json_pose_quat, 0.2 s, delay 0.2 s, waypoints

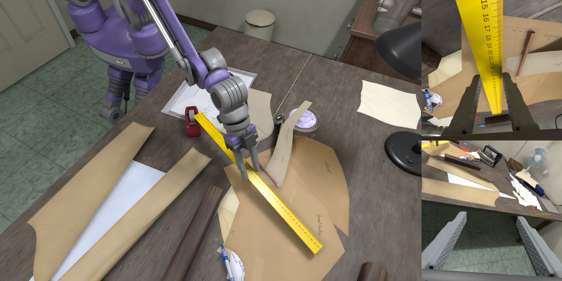R 390 -12 310, 44 82 -37, 87 -29 40, 80. L 280 808 60, 18 44 -88, -92 39 0, 33. Camera 636 888 677, -51 -30 -80, -50 87 -1
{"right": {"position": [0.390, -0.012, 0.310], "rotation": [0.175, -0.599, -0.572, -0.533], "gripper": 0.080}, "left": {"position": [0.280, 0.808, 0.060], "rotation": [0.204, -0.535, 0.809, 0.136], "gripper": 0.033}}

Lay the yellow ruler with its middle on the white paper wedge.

{"left": {"position": [0.280, 0.809, 0.100], "rotation": [0.241, -0.529, 0.798, 0.158], "gripper": 0.027}}
